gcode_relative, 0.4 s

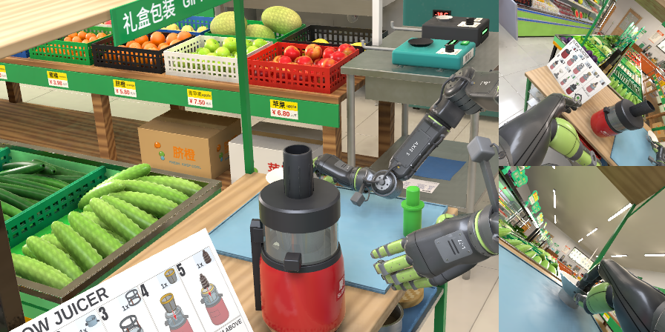R 516 -562 46, 72 -37 -59, 53 -25 81, 0, tips 15 39 124, 24 51 126, 6 50 125, -10 41 65, -21 39 58. L 333 284 347, 15 -88 -45, -89 -32 32, 96, tips 15 12 123, 21 -106 124, 4 -106 125, -13 -107 122, -28 -104 102. Base. Camera 453 1290 905, 10 -91 -40, -99 -8 -6

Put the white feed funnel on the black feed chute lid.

T1 G91 G1 X-0.5 Y2.4 Z34.3 A0.2 B-0.2 C3.3 S0.0
T1 M100 (thumb) 2.2 11.9 -11.2
T1 M100 (index) -2.6 -7.1 -4.5
T1 M100 (middle) -0.1 -6.4 -5.1
T1 M100 (ring) 0.0 0.1 -2.3
T1 M100 (little) -0.3 -0.1 -2.7
T2 G91 G1 X0.3 Y-0.1 Z-0.1
